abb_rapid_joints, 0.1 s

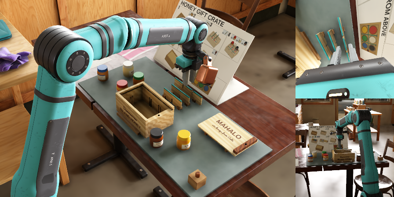R joints 11 17 92 0 71 99, 800 -139 84, 1 0 -100, 94 -33 1, 24. Camera -256 -649 934, 65 43 -63, 56 -83 1
MoveAbsJ [10.7,16.7,92.2,0.0,70.5,98.5], vmax, fine, tool0;
g_MoveTo 24.0;

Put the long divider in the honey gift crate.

MoveAbsJ [10.6,17.5,94.1,0.0,67.9,98.6], vmax, fine, tool0;
